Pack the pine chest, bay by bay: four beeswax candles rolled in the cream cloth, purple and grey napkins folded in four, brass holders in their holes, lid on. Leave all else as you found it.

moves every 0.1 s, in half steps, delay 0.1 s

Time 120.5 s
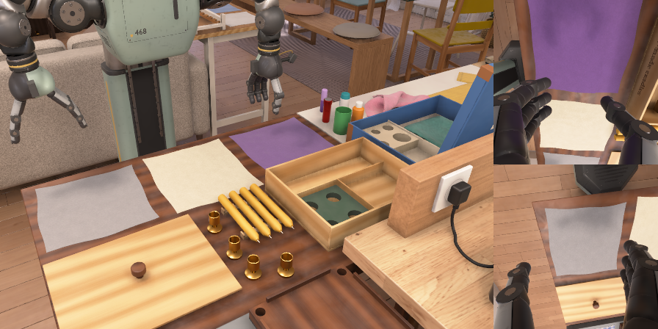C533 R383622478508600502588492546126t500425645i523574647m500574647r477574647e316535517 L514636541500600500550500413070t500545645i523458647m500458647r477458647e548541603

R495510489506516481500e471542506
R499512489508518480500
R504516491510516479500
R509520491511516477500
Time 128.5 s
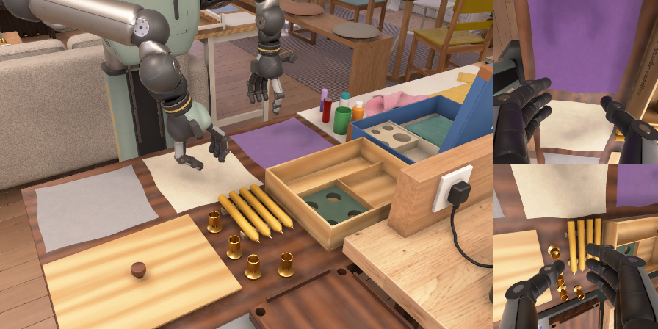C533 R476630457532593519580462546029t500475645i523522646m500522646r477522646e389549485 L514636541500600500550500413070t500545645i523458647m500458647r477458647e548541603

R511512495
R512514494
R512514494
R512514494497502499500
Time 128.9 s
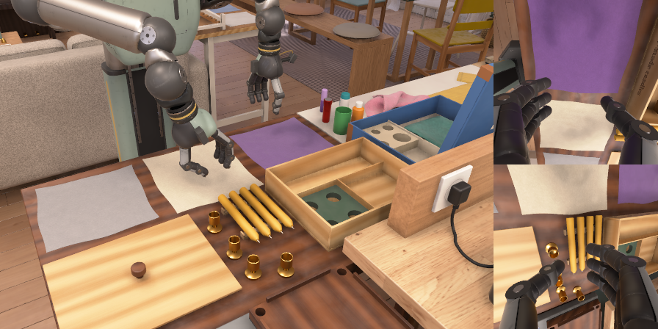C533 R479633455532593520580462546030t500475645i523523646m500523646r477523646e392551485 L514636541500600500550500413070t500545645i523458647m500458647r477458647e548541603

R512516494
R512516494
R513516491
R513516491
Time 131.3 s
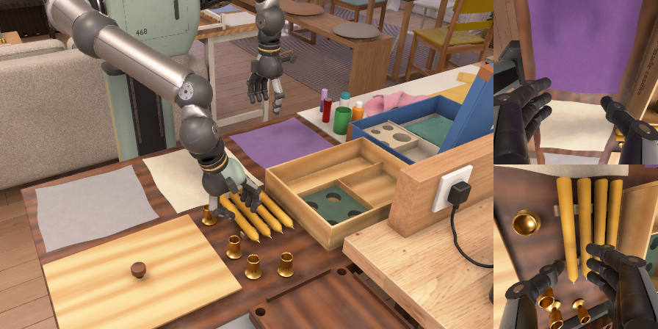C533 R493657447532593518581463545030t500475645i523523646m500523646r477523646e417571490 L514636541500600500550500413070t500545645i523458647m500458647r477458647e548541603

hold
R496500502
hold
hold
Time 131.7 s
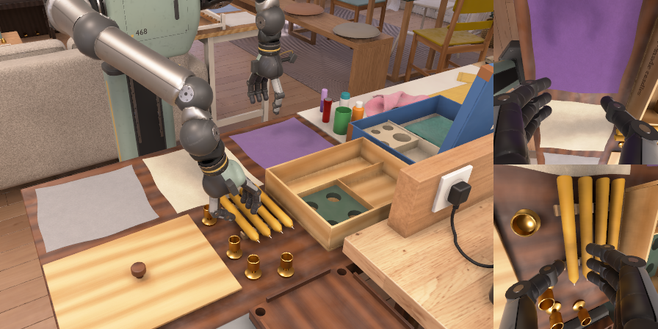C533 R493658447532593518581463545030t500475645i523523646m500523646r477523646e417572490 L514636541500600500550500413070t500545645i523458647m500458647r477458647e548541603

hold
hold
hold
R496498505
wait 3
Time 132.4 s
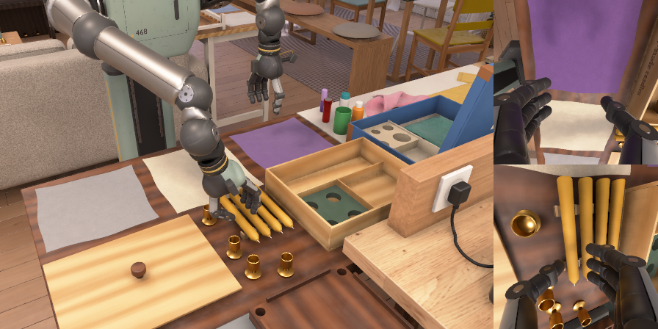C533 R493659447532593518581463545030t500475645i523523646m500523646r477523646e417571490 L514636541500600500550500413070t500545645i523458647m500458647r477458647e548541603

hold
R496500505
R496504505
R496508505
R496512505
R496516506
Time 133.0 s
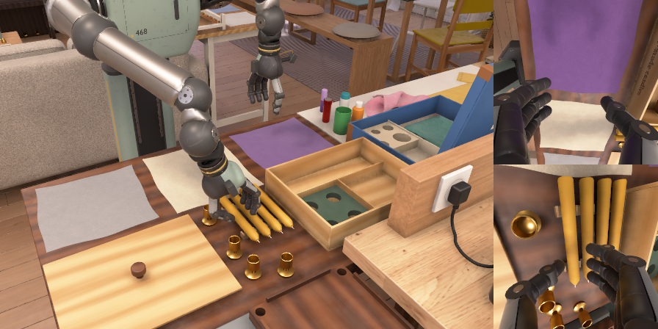C533 R493660448532593518581463545030t500475645i523523646m500523646r477523646e416572490 L514636541500600500550500413070t500545645i523458647m500458647r477458647e548541603

R496518506
R495518507
R495518507
R496516506
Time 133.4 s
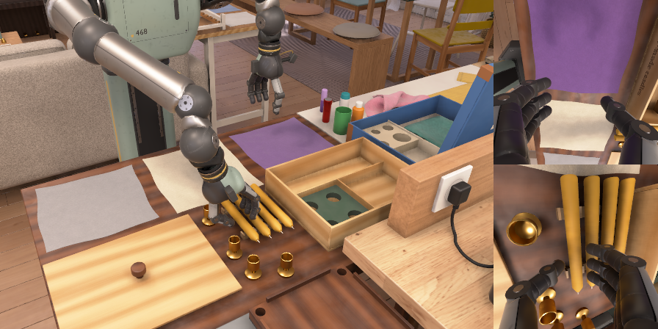C533 R493664448532593518581463545030t500475645i523523646m500523646r477523646e416574490 L514636541500600500550500413070t500545645i523458647m500458647r477458647e548541603

R496514505
R496510505
hold
R497500504
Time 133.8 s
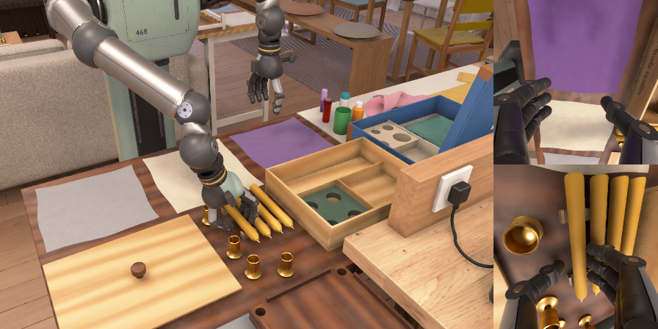C533 R492667449532593518581463545030t500475645i523523646m500523646r477523646e416576489 L514636541500600500550500413070t500545645i523458647m500458647r477458647e548541603

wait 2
Rt500501500i500499500m500499500r500499500
Rt500504500i500495500m500495500r500496500
hold
Rt500504500i500501500m500501500r500495500
Rt500504500i500502500m500502500r500495500
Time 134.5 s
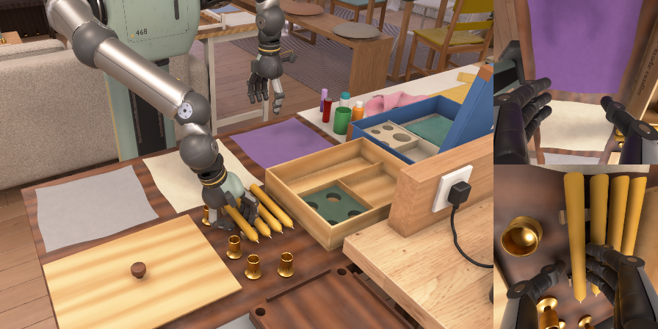C533 R492667449532593518581463545025t500478645i523521647m500521647r477521646e416576490 L514636541500600500550500413070t500545645i523458647m500458647r477458647e548541603

Rt500504500r500495500
Rt500504500r500501500
Rt500504500
Rt500504500
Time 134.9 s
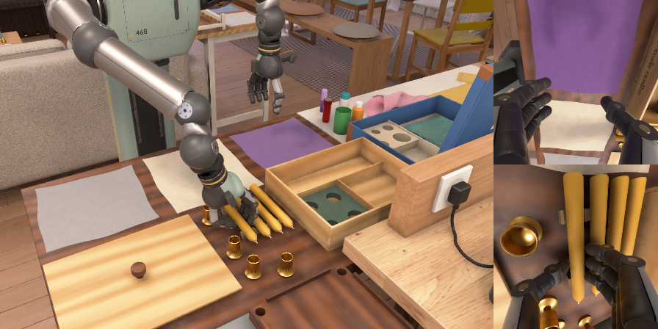C533 R492667449532593518581463546022t500482645i523523647m500522647r477519647e416576490 L514636541500600500550500413070t500545645i523458647m500458647r477458647e548541603

Rt500504500
Rt500504500
Rt500501500i500499500m500499500r500498500
Rt500503498i500497499m500497499r500496499
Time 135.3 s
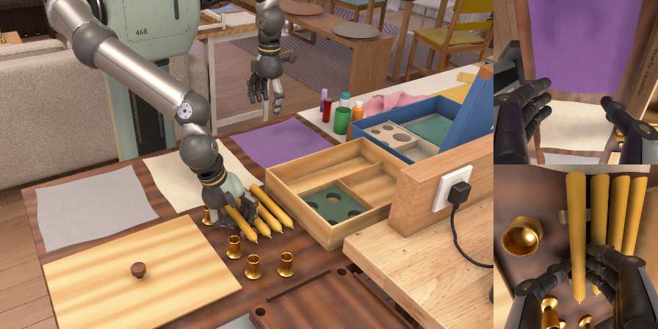C533 R492668449532593518581463545019t500485645i523523647m500522647r477521647e416576489 L514636541500600500550500413070t500545645i523458647m500458647r477458647e548541603

Rt500506497i500495499m500495499r500494498
Rr500494498
Rt500507497i500495499
Ri500496499
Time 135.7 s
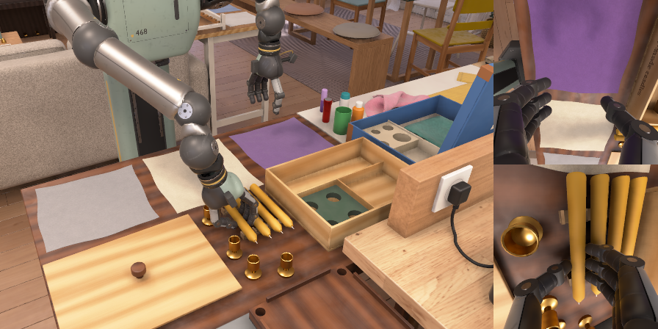C533 R492668449532593518581463545017t500486644i523521646m500520646r477519646e416576490 L514636541500600500550500413070t500545645i523458647m500458647r477458647e548541603

hold
hold
R497494504
R497488504
R496476502
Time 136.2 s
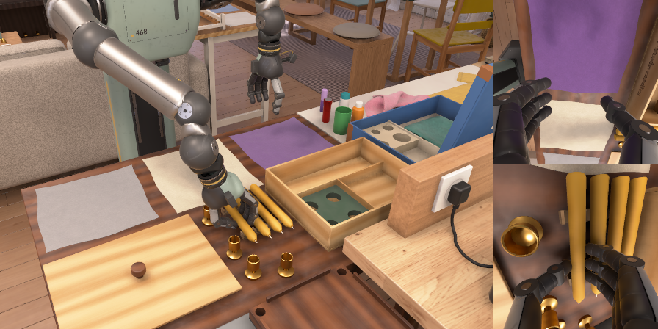C533 R492667449532593518581463545017t500486644i523521646m500520646r477519646e416576489 L514636541500600500550500413070t500545645i523458647m500458647r477458647e548541603

R496460502
R496442505
R494430510
R489436523500494500500e479452495
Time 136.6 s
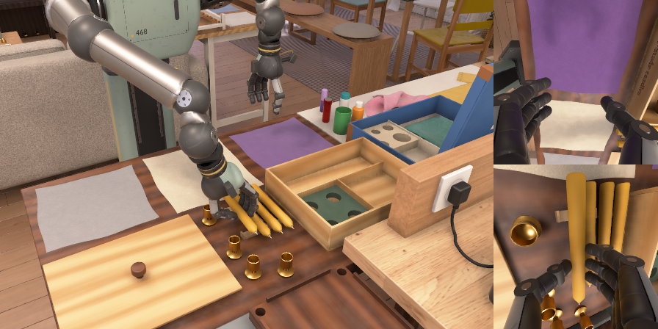C533 R492661449532593518581463545017t500486644i523521646m500520646r477519646e414571489 L514636541500600500550500413070t500545645i523458647m500458647r477458647e548541603

R484454535498486501500
R483474533498478501500
R484488531498470501500
R484494535496468502500
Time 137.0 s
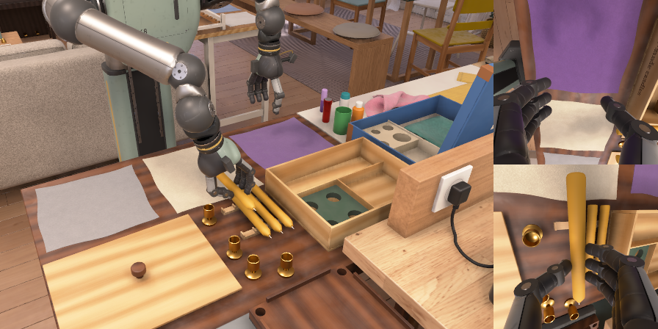C533 R490649454531593519577464552017t500486644i523521646m500520646r477519646e408562487 L514636541500600500550500413070t500545645i523458647m500458647r477458647e548541603

R481496543496468502500
R479496547496468500500
R477498548496468500500
R479496547496468502500
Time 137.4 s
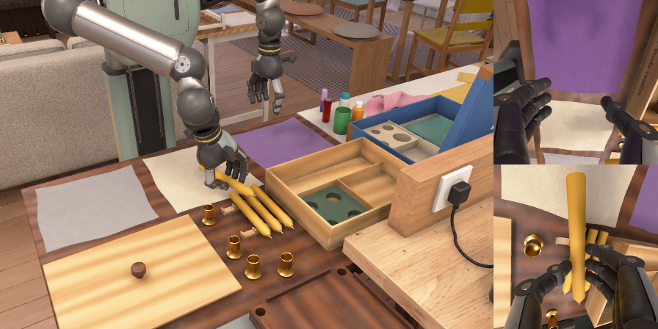C533 R487649463524594524561466572017t500486644i523521646m500520646r477519646e405557487 L514636541500600500550500413070t500545645i523458647m500458647r477458647e548541603

R480498548495468503500
R480496548495466503500
R479496547496468502500
R480496548496468502500
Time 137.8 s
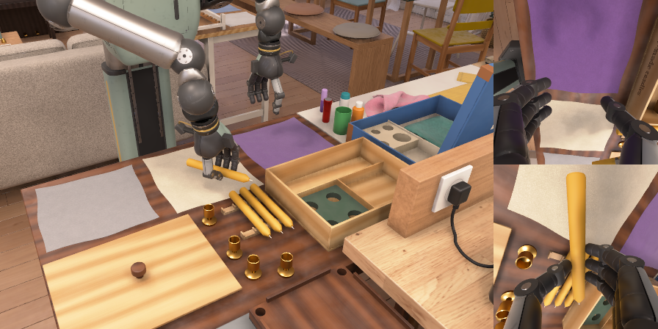C533 R482648473517595525542470586017t500486644i523521646m500520646r477519646e403552488 L514636541500600500550500413070t500545645i523458647m500458647r477458647e548541603

R477498548496468502500
R479498547496468502500e505478509
R479498547496468502500e507478510
R480496548496468502500e508478512
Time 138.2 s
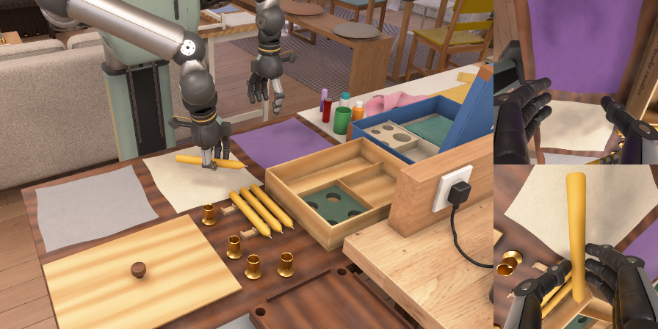C533 R478648483510596525520473594017t500486644i523521646m500520646r477519646e403548489 L514636541500600500550500413070t500545645i523458647m500458647r477458647e548541603

R480496548496468502500
R480496548496468502500
R478498549496468502500
R477498548496468500500
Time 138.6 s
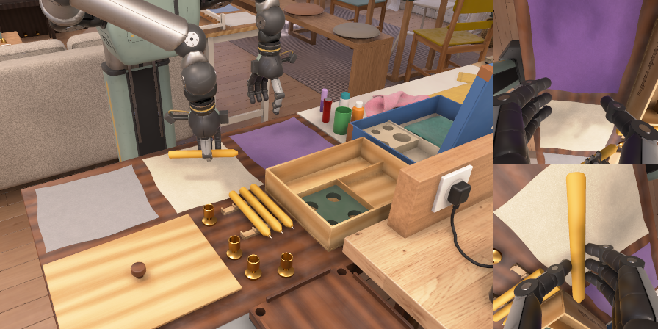C533 R474648493504597524499476597017t500486644i523521646m500520646r477519646e403543491 L514636541500600500550500413070t500545645i523458647m500458647r477458647e548541603

R479498547496468500500
R481498546496466502500
R482498545496466502500
R483500538495468503500
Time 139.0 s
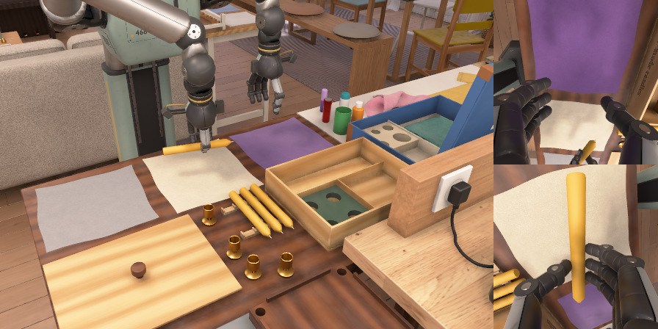C533 R470648503498598521475479595017t500486644i523521646m500520646r477519646e404539494 L514636541500600500550500413070t500545645i523458647m500458647r477458647e548541603

R485502532495470503500e521482519
R483510538496474502500e519488515
R479520542498480501500e513500504
R479534542e512514496
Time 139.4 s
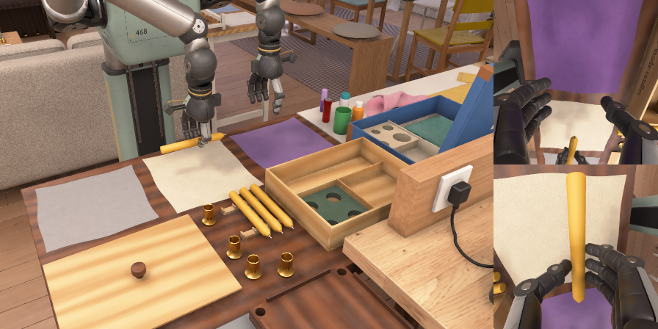C533 R466649512491598516452482586017t500486644i523521646m500520646r477519646e408535497 L514636541500600500550500413070t500545645i523458647m500458647r477458647e548541603

R481546537
R483550529500500500500
R489542522
R491532513
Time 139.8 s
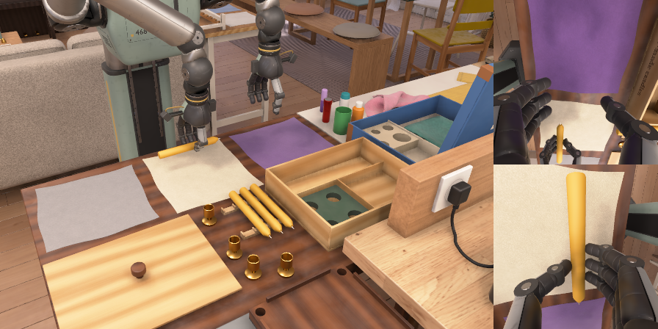C533 R462658519490598515448482584017t500486644i523521646m500520646r477519646e411540496 L514636541500600500550500413070t500545645i523458647m500458647r477458647e548541603

R492524511
R493516508
R495510507e497518490
R497506504e494520488
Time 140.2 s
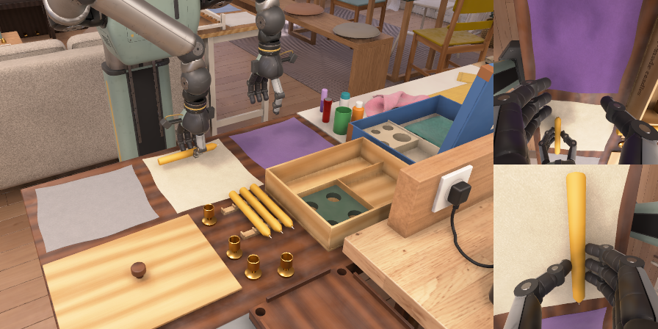C533 R461664521490598515448482584017t500486644i523521646m500520646r477519646e412544495 L514636541500600500550500413070t500545645i523458647m500458647r477458647e548541603

R498502501e495516491
hold
hold
Rt500506498m500496499
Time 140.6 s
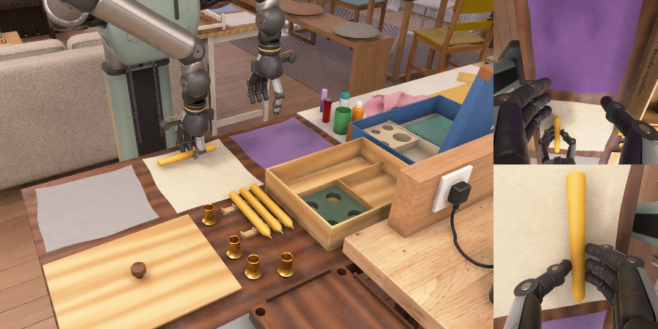C533 R461665522490598515448482584017t500486644i523521646m500520646r477519646e411547493 L514636541500600500550500413070t500545645i523458647m500458647r477458647e548541603

hold
hold
hold
hold
R500500500
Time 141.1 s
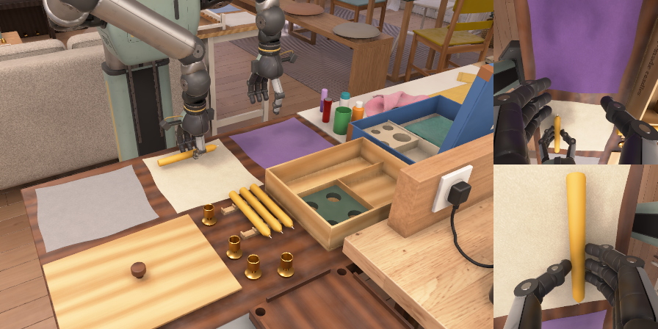C533 R461665522490598515448482584017t500486644i523521646m500520646r477519646e411547493 L514636541500600500550500413070t500545645i523458647m500458647r477458647e548541603

hold
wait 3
R498500501
R498506501
R498510501500498500500
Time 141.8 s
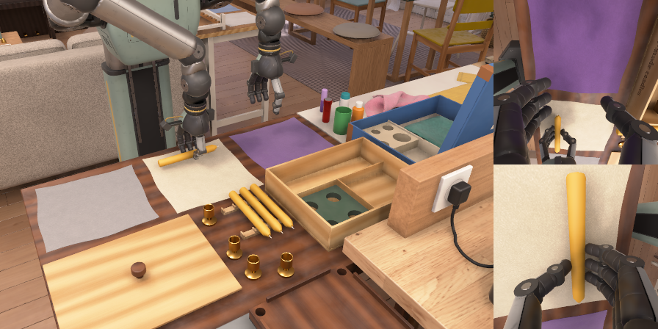C533 R461666522490598515448482584017t500486644i523521646m500520646r477519646e412547493 L514636541500600500550500413070t500545645i523458647m500458647r477458647e548541603

R498510501498498501500
R498510501
R498506501
R498502501
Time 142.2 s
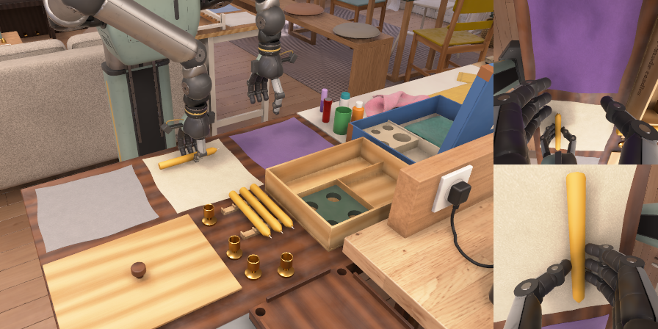C533 R461668522490598514447483583017t500486644i523521646m500520646r477519646e413549493 L514636541500600500550500413070t500545645i523458647m500458647r477458647e548541603

hold
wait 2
R498500501t500503499i500498499m500498499r500497499
Rt500499500i500499500m500499500r500499500
Ri500501500m500501500r500501500
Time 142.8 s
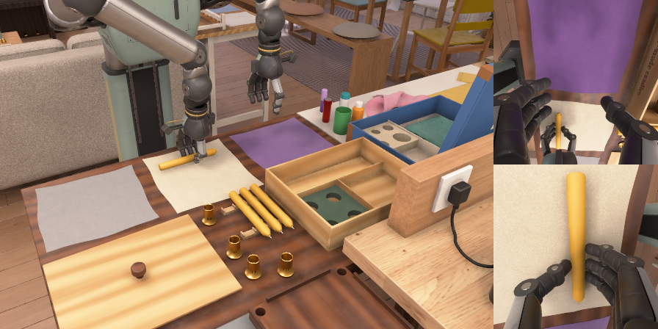C533 R461669522490598514447483583017t500485644i523521646m500520646r477519646e413549493 L514636541500600500550500413070t500545645i523458647m500458647r477458647e548541603

hold
Rt500499500i500502500m500502500r500502500
Ri500502500m500502500r500502500
Rt500496500i500504500m500504500r500504500
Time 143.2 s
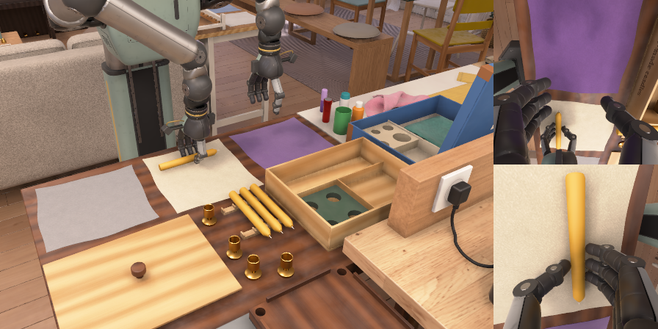C533 R461669522490598514447483583020t500484645i523523646m500522646r477521647e413549493 L514636541500600500550500413070t500545645i523458647m500458647r477458647e548541603

Rt500495500i500503500m500503500
Rt500493500i500501500r500502500
Rt500493500i500499500m500499500r500499500
Rt500493500i500498500r500499500
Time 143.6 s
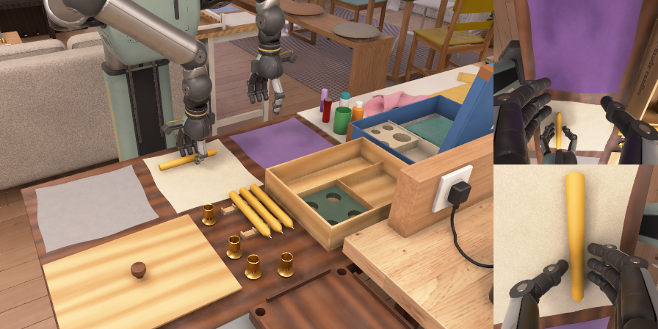C533 R461669522490598514447483583027t500480644i523525647m500525646r477524647e413549493 L514636541500600500550500413070t500545645i523458647m500458647r477458647e548541603

Rt500493501i500498500
hold
Rt500495501
hold
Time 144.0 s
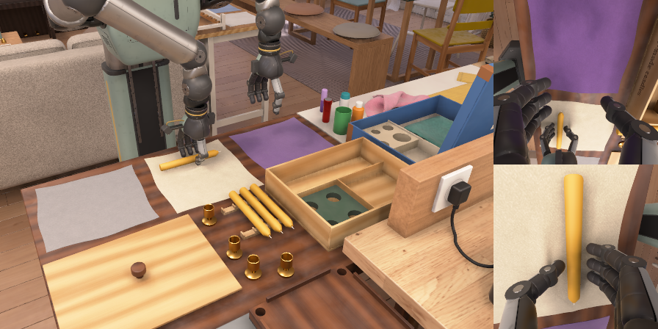C533 R461669522490598514447483583030t500475644i523523646m500523646r477523647e413549493 L514636541500600500550500413070t500545645i523458647m500458647r477458647e548541603

Rt500496501
hold
hold
R498498501
R497492499
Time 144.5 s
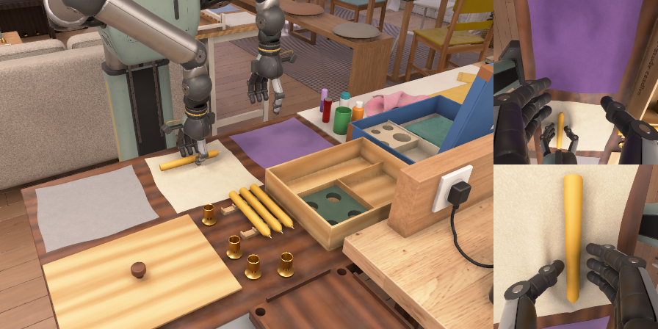C533 R461669522490599514447483583031t500475644i523523646m500523646r477523647e413549493 L514636541500600500550500413070t500545645i523458647m500458647r477458647e548541603

R497478499t500498501
R499460498t500501500
R502442495t500503500
R505432488
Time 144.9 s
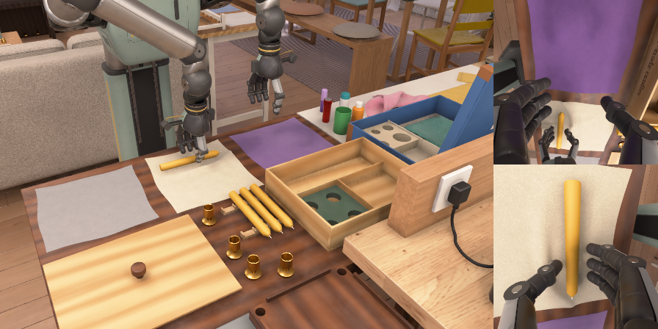C533 R461664521490598514447483583034t500472645i523523646m500523646r477523647e412546493 L514636541500600500550500413070t500545645i523458647m500458647r477458647e548541603

R511444478501506502500
R516462469503516501500
R515478468504524498500
R512490471504530498500
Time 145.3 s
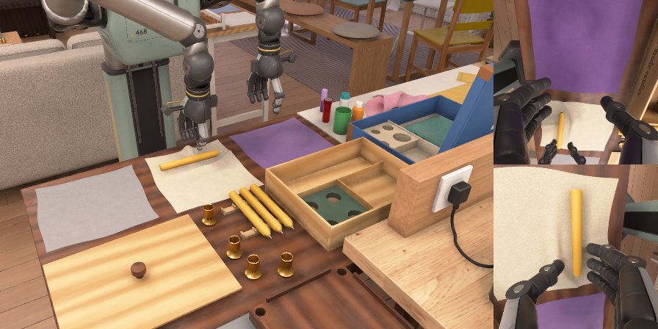C533 R464652517490598515452482586031t500475645i523523646m500523646r477523647e408540494 L514636541500600500550500413070t500545645i523458647m500458647r477458647e548541603

R514496470504532500500e491510491
R518496464504532498500
R522496460504532498500
R520498461505532497500
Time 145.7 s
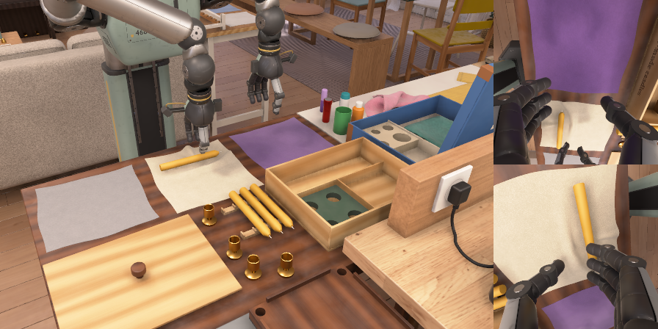C533 R467651511495598520471480593031t500475645i523523646m500523646r477523647e404542492 L514636541500600500550500413070t500545645i523458647m500458647r477458647e548541603

R519498459505532497500
R521498458504532498500
R522496460504532498500
R520496461504532498500
